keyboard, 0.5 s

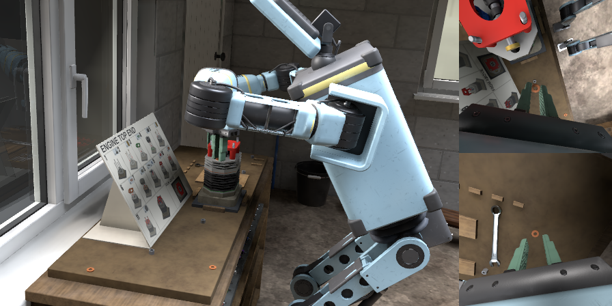R -35 588 1965, -1 100 1, -33 -1 95, 30. L 0 446 1415, 1 100 0, 71 0 -70, 17. Base. Camera 665, 2 29 96, 100 -7 0

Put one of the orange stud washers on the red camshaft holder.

L> a21 r40 w98 q11 x5
